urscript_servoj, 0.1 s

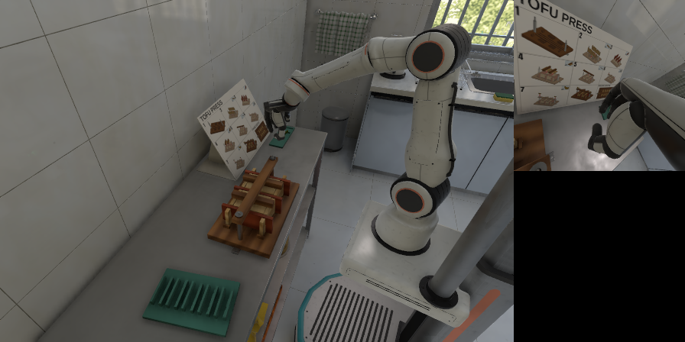R joints 17 7 116 -36 29 35, 606 -191 155, -1 1 -100, 80 -60 -1, 15, tips 24 41 155, 25 92 156, 9 62 105, -14 57 94, -30 56 85. Torso joints 499. Base. Camera 137 736 799, 40 -67 -63, -86 -51 0
servoj([0.2942, 0.1190, 2.0209, -0.6249, 0.5132, 0.6059])
rq_move(227)
set_thumb([0.024, 0.041, 0.155])
set_index([0.025, 0.092, 0.156])
set_middle([0.009, 0.062, 0.105])
set_ring([-0.014, 0.057, 0.094])
set_little([-0.030, 0.056, 0.085])
set_torso([0.499])
set_base([0.000, 0.000, 0.0000])

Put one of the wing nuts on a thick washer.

servoj([0.4071, 0.1947, 1.9349, -0.3993, 0.4480, 0.2954])
set_thumb([0.024, 0.041, 0.154])
set_index([0.024, 0.091, 0.156])
set_middle([0.009, 0.062, 0.106])
set_little([-0.030, 0.055, 0.084])
set_base([0.000, 0.000, -0.0001])
